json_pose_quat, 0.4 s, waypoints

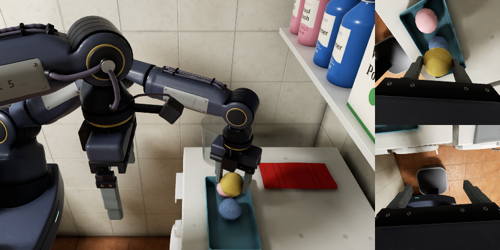R 429 -119 1200, 0 0 -100, 0 -100 0, 110. L 647 79 991, 0 -1 -100, 87 -50 0, 61. Camera 538 -469 1567, -1 81 -59, 100 0 0
{"right": {"position": [0.429, -0.119, 1.200], "rotation": [0.000, -1.000, 0.000, 0.001], "gripper": 0.110}, "left": {"position": [0.647, 0.079, 0.991], "rotation": [0.002, 0.865, 0.501, -0.002], "gripper": 0.061}}

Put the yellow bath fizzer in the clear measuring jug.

{"right": {"position": [0.430, -0.118, 1.200], "rotation": [0.000, -1.000, 0.000, 0.000]}, "left": {"position": [0.642, 0.217, 1.043], "rotation": [0.001, 0.865, 0.501, -0.002], "gripper": 0.052}}
